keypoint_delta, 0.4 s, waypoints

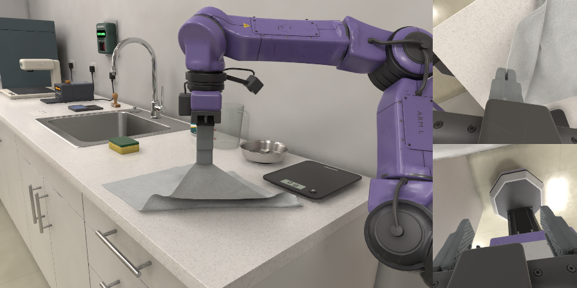R 622 177 479, 0 100 0, 66 0 -75, 94. L -16 191 572, 0 100 0, -6 0 100, 2. Camera 1238, 1 28 96, 100 -3 0

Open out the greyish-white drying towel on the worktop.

R500500500 L504573423501500494499500503
